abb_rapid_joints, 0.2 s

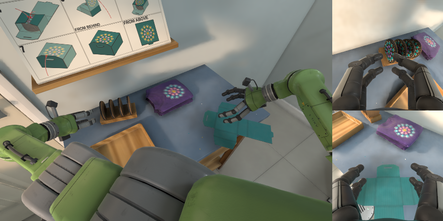R joints 6 -12 6 112 67 -97 64, 479 -88 907, 44 55 -71, 79 -62 0, 106, tips 18 -61 147, 18 61 147, -18 61 146, -18 -61 146. L joints 46 44 1 32 84 -92 42, 626 468 902, 65 -50 -58, -40 -87 30, 21, tips 18 18 147, 18 -18 146, -18 -18 146, -18 18 147. Torso joints 782. Base. Camera 159 273 1399, 60 -19 -77, -32 -95 -2
T_ROB_R: MoveAbsJ [6.1,-11.7,6.5,111.7,66.8,-96.9,63.8], vmax, fine, tool0;
T_ROB_R: g_MoveTo 105.7;
T_ROB_R: Set_thumb [18.4,-61.1,146.6];
T_ROB_R: Set_index [18.4,60.5,146.7];
T_ROB_R: Set_middle [-18.4,61.4,146.3];
T_ROB_R: Set_ring [-18.4,-61.4,146.2];
T_ROB_L: MoveAbsJ [46.0,43.9,0.7,32.2,83.9,-92.3,41.7], vmax, fine, tool0;
T_ROB_L: g_MoveTo 20.6;
T_ROB_L: Set_thumb [18.4,18.3,146.5];
T_ROB_L: Set_index [18.4,-18.3,146.4];
T_ROB_L: Set_middle [-18.4,-18.3,146.4];
T_ROB_L: Set_ring [-18.4,18.3,146.7];
Set_torso [782.0];
Set_base [0.0,0.0,0.0];

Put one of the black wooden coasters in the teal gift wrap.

T_ROB_R: MoveAbsJ [7.0,-12.0,7.2,112.4,68.1,-99.1,64.8], vmax, fine, tool0;
T_ROB_R: g_MoveTo 105.9;
T_ROB_R: Set_index [18.4,60.4,146.7];
T_ROB_R: Set_middle [-18.4,61.2,146.3];
T_ROB_R: Set_ring [-18.4,-61.4,146.1];
T_ROB_L: MoveAbsJ [45.7,45.3,-0.9,30.5,84.2,-90.7,39.2], vmax, fine, tool0;
T_ROB_L: g_MoveTo 20.7;
T_ROB_L: Set_index [18.4,-18.2,147.1];
T_ROB_L: Set_middle [-18.4,-18.2,147.1];
T_ROB_L: Set_ring [-18.4,18.4,147.3];
Set_base [0.0,-0.1,0.0];
